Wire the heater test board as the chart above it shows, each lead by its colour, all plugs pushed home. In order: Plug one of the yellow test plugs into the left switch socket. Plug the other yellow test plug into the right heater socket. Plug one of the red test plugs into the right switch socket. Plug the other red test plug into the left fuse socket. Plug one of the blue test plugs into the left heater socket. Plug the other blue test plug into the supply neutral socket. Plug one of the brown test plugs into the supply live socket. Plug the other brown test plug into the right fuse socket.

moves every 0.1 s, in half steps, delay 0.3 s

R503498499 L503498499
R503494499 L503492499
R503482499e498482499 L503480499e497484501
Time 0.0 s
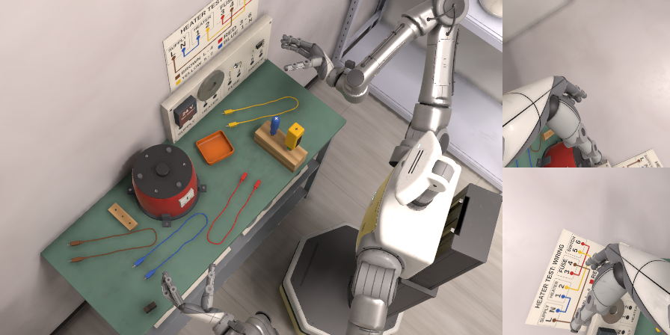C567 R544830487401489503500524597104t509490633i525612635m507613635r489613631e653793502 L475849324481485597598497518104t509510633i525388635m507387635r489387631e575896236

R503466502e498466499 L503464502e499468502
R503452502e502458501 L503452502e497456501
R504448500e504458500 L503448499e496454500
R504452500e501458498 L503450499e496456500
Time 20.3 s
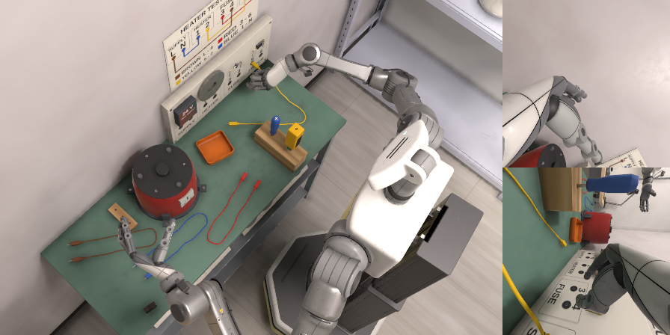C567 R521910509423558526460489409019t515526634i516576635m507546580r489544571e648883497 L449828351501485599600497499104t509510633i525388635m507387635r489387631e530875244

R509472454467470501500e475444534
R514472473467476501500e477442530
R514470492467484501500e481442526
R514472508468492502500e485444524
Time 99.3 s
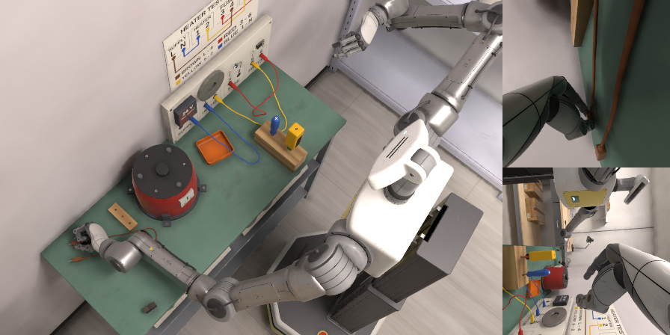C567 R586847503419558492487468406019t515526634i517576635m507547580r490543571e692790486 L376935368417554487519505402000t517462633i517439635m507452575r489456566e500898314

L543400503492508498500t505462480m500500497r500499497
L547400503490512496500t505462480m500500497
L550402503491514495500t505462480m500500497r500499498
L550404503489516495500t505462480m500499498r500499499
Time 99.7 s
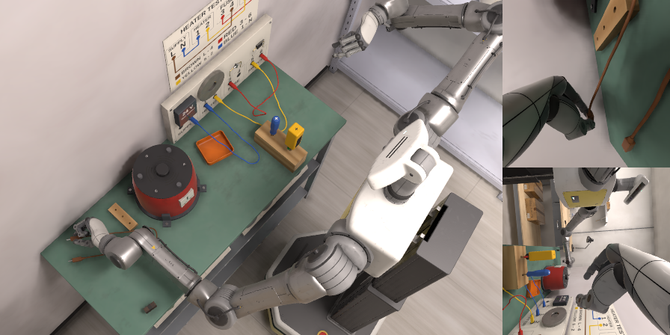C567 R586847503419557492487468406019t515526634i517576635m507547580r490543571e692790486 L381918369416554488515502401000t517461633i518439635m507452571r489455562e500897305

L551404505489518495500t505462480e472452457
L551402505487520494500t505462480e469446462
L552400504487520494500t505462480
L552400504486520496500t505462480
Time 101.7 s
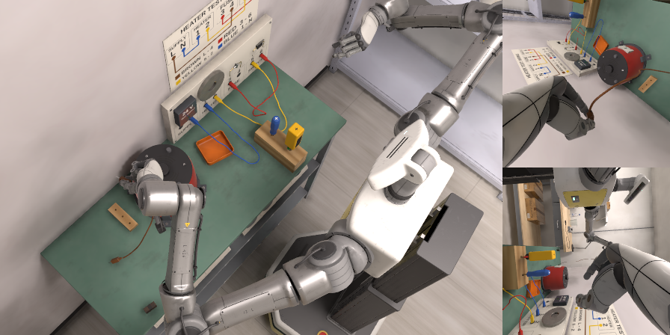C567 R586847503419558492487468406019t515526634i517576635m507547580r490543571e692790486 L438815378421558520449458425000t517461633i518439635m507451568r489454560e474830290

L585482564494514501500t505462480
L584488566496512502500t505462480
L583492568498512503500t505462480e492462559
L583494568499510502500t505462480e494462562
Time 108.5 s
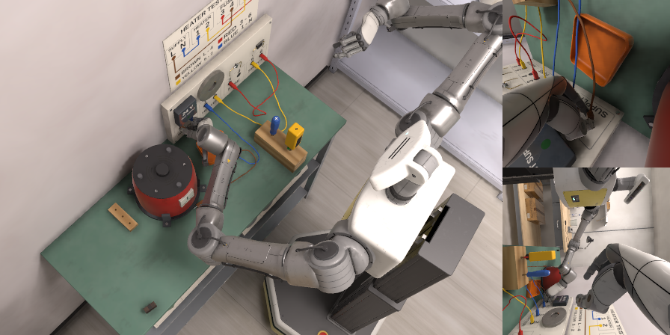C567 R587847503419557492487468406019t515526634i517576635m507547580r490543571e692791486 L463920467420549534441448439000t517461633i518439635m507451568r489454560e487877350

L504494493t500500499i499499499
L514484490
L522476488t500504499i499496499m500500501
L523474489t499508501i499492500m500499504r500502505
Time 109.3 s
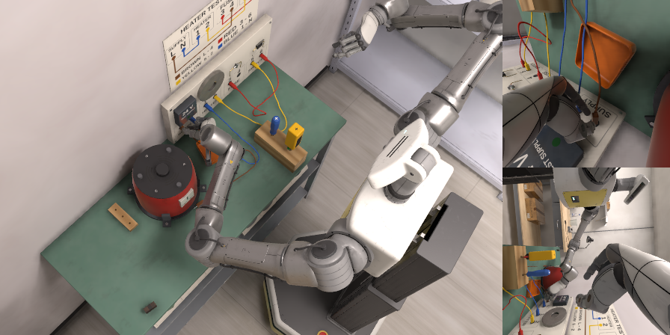C567 R586847503419557492487468406019t515526634i517576635m507547580r490543571e692790486 L467916465420549535441448439011t516468633i517431635m507451570r489455562e486877348

Lm500499504r500500503
Lr500500502
hold
L507494488501498498500t501497500i500502500
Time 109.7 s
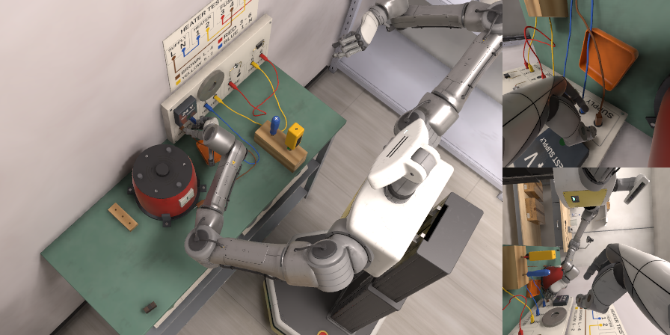C567 R586847503419558492487468406019t515526634i517576635m507547580r490543571e692790486 L468914465420549534441448439018t515474634i516425635m507454578r489457570e486877348

L523490474506494494500t501496500i500503500
L537490455512488491500
L547494435517482487500t501497500i500503500
L552500419520478487500t501497500i500503500
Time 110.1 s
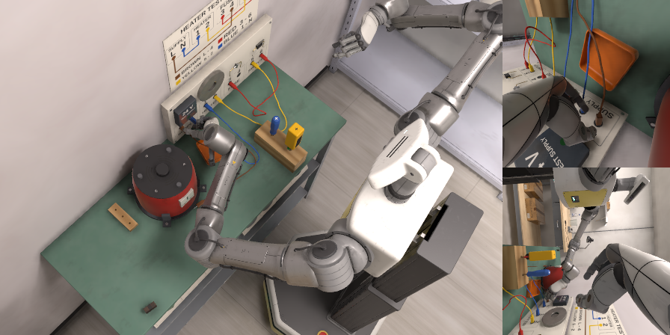C567 R586847503419558492487468406019t515526634i517576635m507547580r490543571e692790486 L469914463420550534441449438017t515472634i517425635m507453579r489457571e486878346

L547506412522478488500i500503500
L542508409522478488500t501497500i500503500
L537510405522478488500i500503500e557564411
L525514403521476489500t501498500i500503500
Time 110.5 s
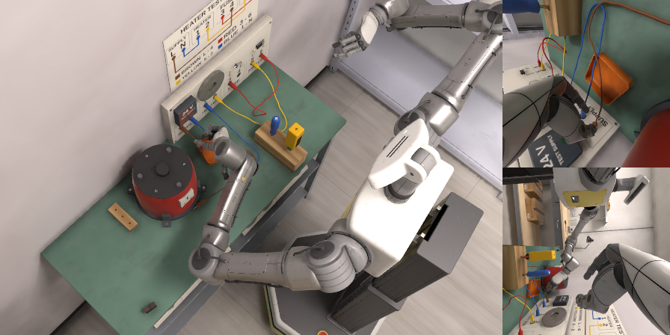C567 R586847503419557492487468406019t515526634i517576635m507547580r490543571e692790486 L480913449421553530446463424011t515468634i517429635m507453579r489457571e492890330

L513516400520476491500t500498500i500503500
L498518400521478492500t500497500i500503500
L482522404521478492500i500504500
L469526413521478492500t500497500
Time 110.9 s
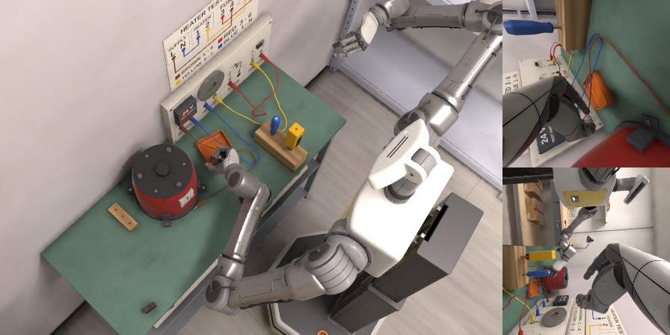C567 R586847503419557492487468406019t515526634i517576635m507547580r490543571e692790486 L487916429422556526457481412007t516466634i517432635m507453579r489457571e505902308

L461526429519480493500i500504500
L465524450512484496500t500497500i500504500
L475522468508490498500i500504500
L484514483506494499500t500497500i500504500
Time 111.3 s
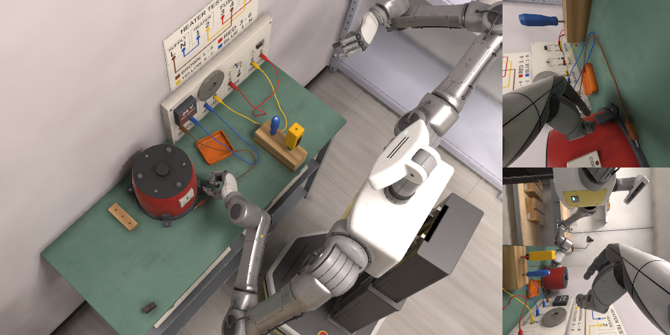C567 R586847503419557492487468406019t515526634i517576635m507547580r490543571e692791486 L482921409422558523471499404002t516463634i517436635m507453580r489457571e518905288

L494506491t500497500i500504500
Li500504500
Lt500497501i500504500
Lt500497501
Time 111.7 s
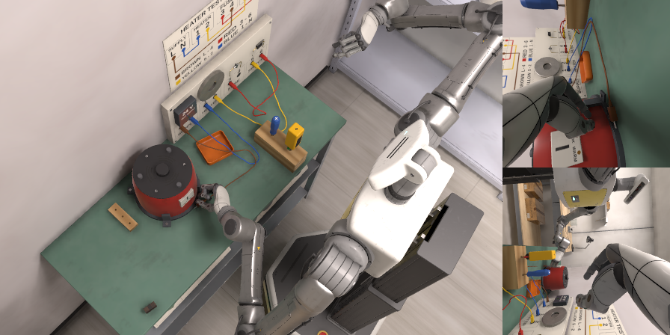C567 R586847503419557492487468406019t515526634i517576635m507547580r490543571e692791486 L477925403422559521478505403000t517460634i517440635m507453580r489457571e522906284

L501508498t500496500
L504528500t500494498i501507498
L506538501t502484494i503517494m500500498r500499498
L504532498t501489496i502512496m500500496r500500497
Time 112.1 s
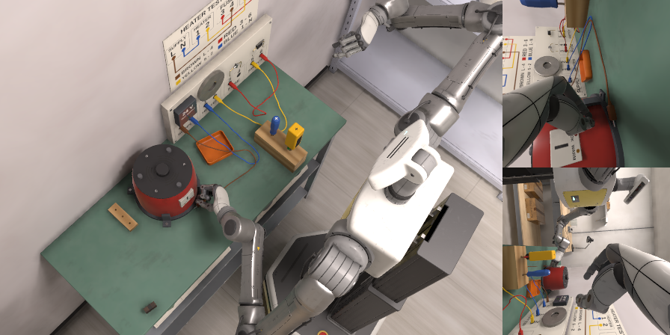C567 R586847503419558492487468406019t515526634i517576635m507547580r490543571e692791486 L477925403422559520478504403000t517458635i518443636m507453580r489457571e523907285

L502522497t501495499i501505499r500500497
L501516498t501497499i501503499m500500497r500500497
L499510497i501502499m500500497r500500497
L499506497t500498499i500499500m499500500r500499499
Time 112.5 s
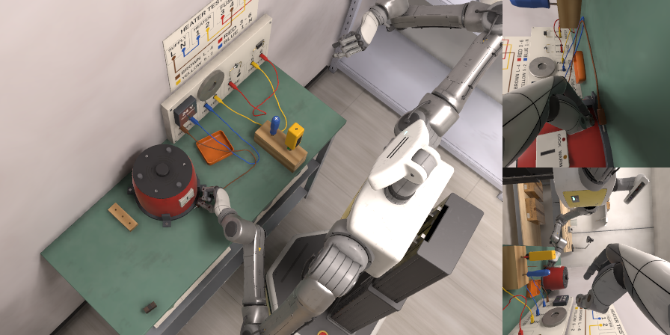C567 R586847503419558492487468406019t515526634i517576635m507547580r490543571e692791486 L478932404422559520478504403000t517456635i518445635m507453577r489456569e527909285

L504508493t501496498i500501499m500500502r500500501
L511508486t502490497i501506498m500500503r500500502
L517508480t504481493i503516493m500500501r500500501
L523508474t505474489i504522489m500500498r500499498
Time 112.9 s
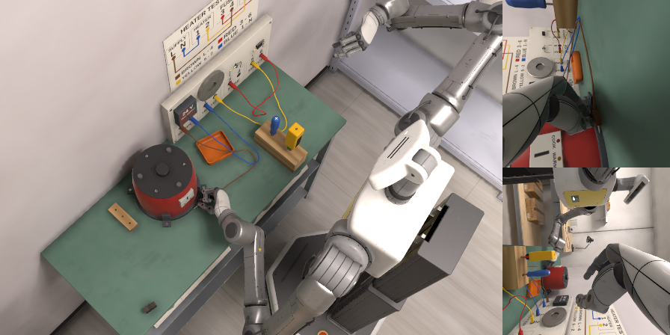C567 R587847503419557492487468406019t515526634i517576635m507547580r490543571e692791486 L478933404421558521478504403000t517458635i519446635m507453575r489456567e528910285

L527508472t509458476i510540473m500500497r500500497
L528510473t503482494i503514494m500500497r500500497
L525506475t509459476i509539474m500500497r500499497
L524506477t509458476m500500497r500499497
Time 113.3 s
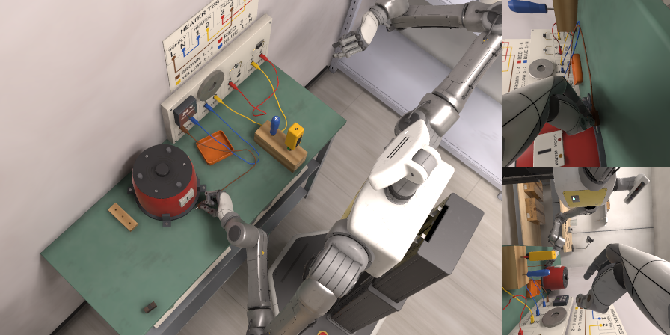C567 R586847503419557492487468406019t515526634i517576635m507547580r490543571e692791486 L482933400421558521478505403000t517457634i518447635m507453575r489456567e532910281

L516492482t506459476i506540473m500500497r500499497
L509480489t506459477m500500497r500499497
L503466495t508463479i508537477m500500497r500499497
L499456497t506471485i506529484m500500497
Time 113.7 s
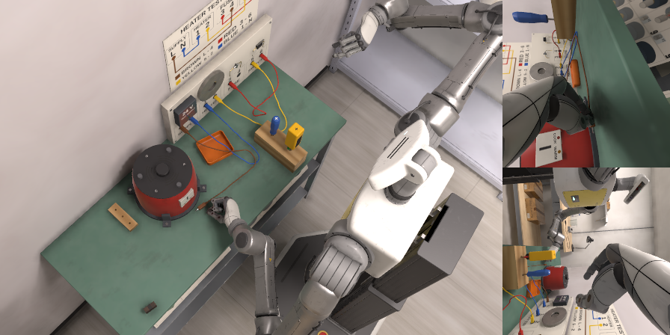C567 R586847503419558492487468406019t515526634i517576635m507547580r490543571e692791486 L487935395422559521478505403000t518455634i519446635m507453572r489455563e537909276

L501462498t504479490i504521490m500499497r500499497
Lt503488494i503512495m500499497
Lt501497498i502503499m500499497r500499498
Lt500499499i501500500m500499500r500500501
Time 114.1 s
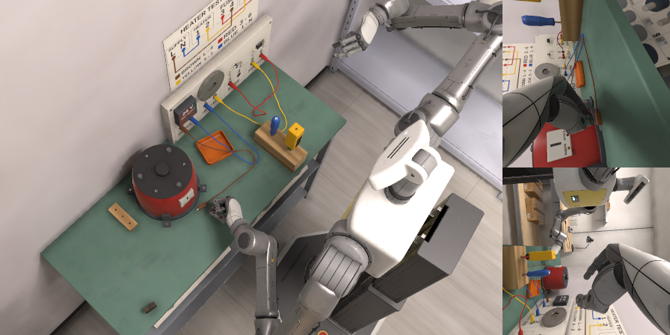C567 R586847503419557492487468406019t515526634i517576635m507547580r490543571e692791486 L488927395422559521478505403000t518455634i518446635m507453568r489454560e533907276

L499498497t500499499m500500504r500501504
L498490499500496500500t500500499i500499500m500500505
L499478502501490498500t499506499i499493501m500502507r500502505
L499474506500482496500t498513500i499486501m500501509r500500507
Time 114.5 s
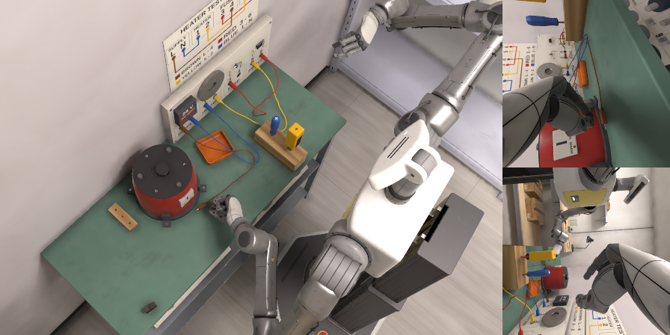C567 R586847503419557492487468406019t515526634i517576635m507547580r490543571e692791486 L488926395422559520478504403000t517457633i520444636m507451566r489453558e533907276

L498478511501474494500t498513500i497485500m500501509r500500507
L498484511502470492500t498509501i497491500m500500507r500501506
L496488510500468493500t499503501r500502504
L495492511500468493500t500500501i499500500
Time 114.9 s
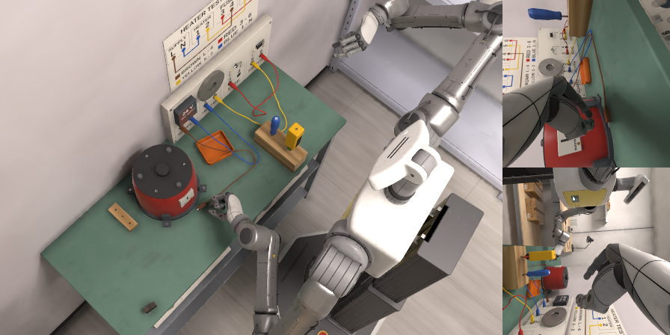C567 R586847503419558492487468406019t515526634i517576635m507547580r490543571e692791486 L487922396422561513488505401005t516465633i519435637m507453575r489455566e535912283

L495494511501468494500
L495496511501468494500t500498500
L495498511501468491500
L494500510501470491500
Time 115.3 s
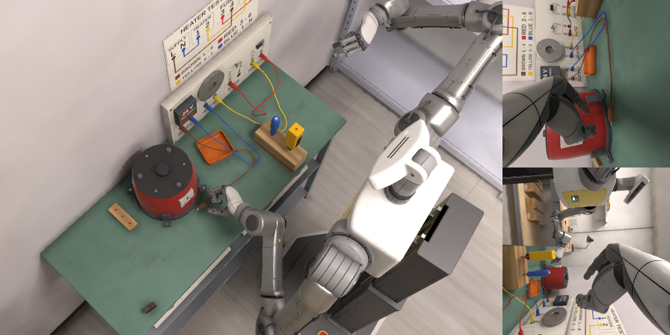C567 R586847503419558492487468406019t515526634i517576635m507547580r490543571e692791486 L487920398425566493514506401013t515470634i516429636m507453580r489456571e540919298

L494504510500474496500
L493510507499480497500
L492514505499486497500
L494512501501492498500
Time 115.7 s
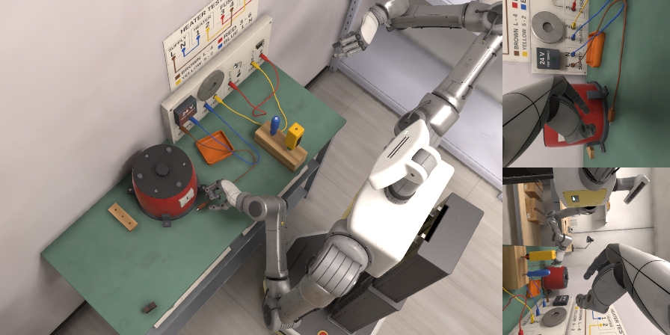C567 R586847503419558492487468406019t515526634i517576635m507547580r490543571e692791486 L486920400431570480534506406011t515469634i516429636m507453580r489456571e545923312

Lt500499500
L499500497
hold
hold
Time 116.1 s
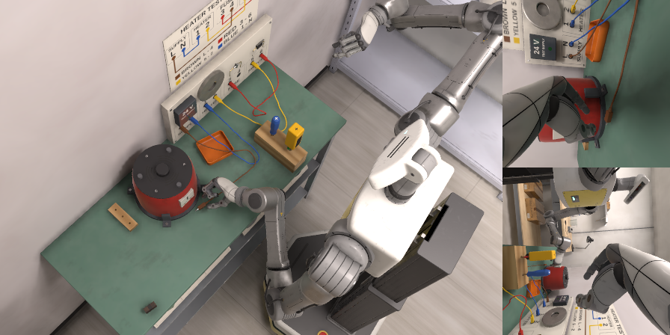C567 R586847503419558492487468406019t515526634i517576635m507547580r490543571e692791486 L484923401435571473542505410011t515469634i516429636m507453580r489456571e547923316

L493516500
L485534502500498500500
L483542501e495498492
L486540501500498500500e494498491
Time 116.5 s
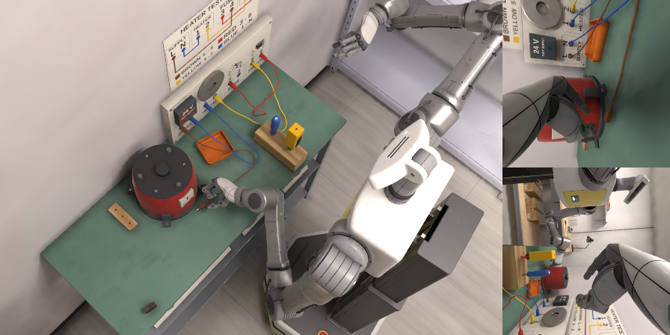C567 R586847503419557492487468406019t515526634i517576635m507547580r490543571e692791486 L484925401435571474542505409011t516468634i516429636m507453580r489456571e546923316

L489534498
L495528497
L499518497
L499508497
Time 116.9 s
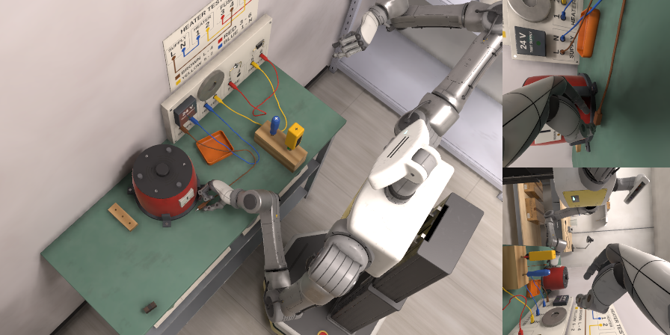C567 R586847503419558492487468406019t515526634i517576635m507547580r490543571e692791486 L480934402435571472544504410010t516468634i516429636m507453580r489456571e546923314

L499504497
hold
L501498498
hold
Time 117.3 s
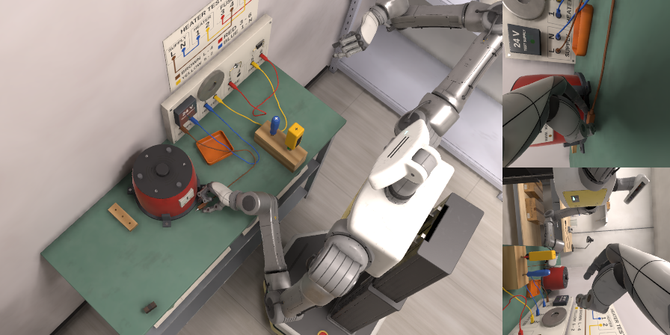C567 R586847503419557492487468406019t515526634i517576635m507547580r490543571e692791486 L480936402435571472544505410010t516468634i516429636m507453580r489456571e546923313

Li500503500
Lt501497501i501506500
Li501506500
Lt501496500i501507499
Lt501494500i500506500
Lt501494500i500506500
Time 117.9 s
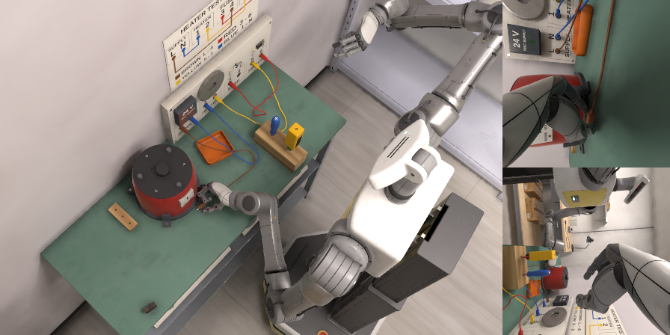C567 R586847503419557492487468406019t515526634i517576635m507547580r490543571e692791486 L480936402435571472544505410006t516466635i517434636m507453580r489456571e546923313

Lt501493498i501507498
Lt504478491i504523489m500500497r500500498
Lt506470486i506530483r500500497
Lt504477491i504521490m500500496r500500497
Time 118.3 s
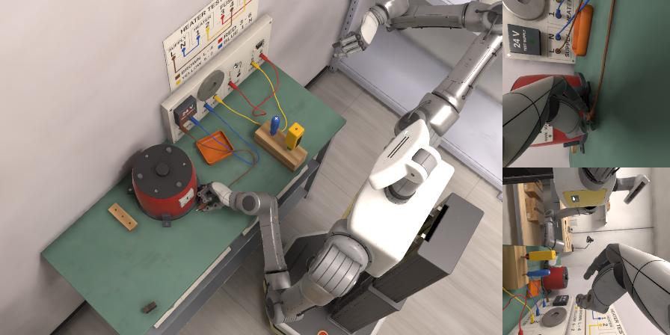C567 R586847503419557492487468406019t515526634i517576635m507547580r490543571e692791486 L480936402435571472544505410002t516463635i517437637m507453580r489456571e546923313

Lt504479493i503519493m500500497r500500497
Lt502479493m500500497r500500497
Lt502479492i504520492m500500497r500500497
Lt502479493m500500497r500499497
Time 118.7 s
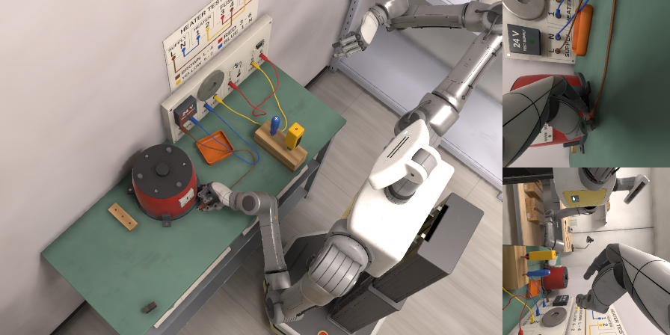C567 R586847503419557492487468406019t515526634i517576635m507547580r490543571e692791486 L480936402435571472544505410000t516463634i517439635m507453576r489456568e546923313

Lt502479492m500500497r500499497
Lt502477491i501522490m500500497r500499497
Lt503473489i500526487m500500497r500499497
Lt504469487i503530485m500500497
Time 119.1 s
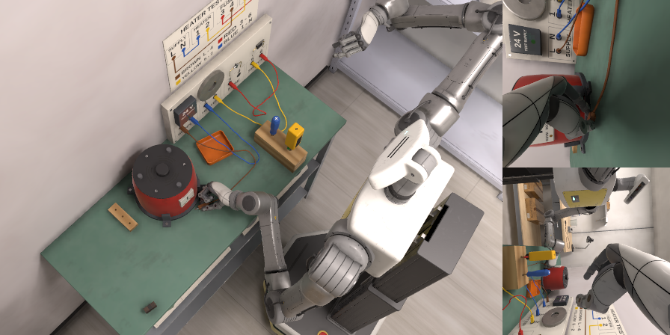C567 R586847503419557492487468406019t515526634i517576635m507547580r490543571e692790486 L480935402435571472544505410000t516462634i522440636m507453573r489456564e546923314

Lt503476491i504522491m500499497r500499498
L502498497t502479492i503519492r500499499
L506484499505504503500t502479492i503520492
L513466501510508506500t502479493m500499499
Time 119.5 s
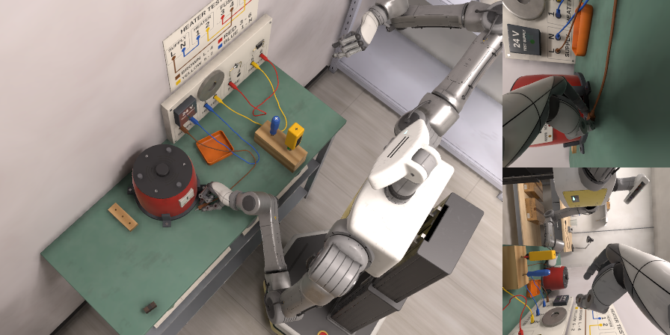C567 R586847503419558492487468406019t515526634i517576635m507547580r490543571e692791486 L480936402435571472544505410000t516462634i518440636m507453569r489455561e546923313

L522460506514514511500t502479493
L527464514518520516500t502479492
L527470517521526515500t503474490i505524489
L527474521521528515500t503470487i505528486
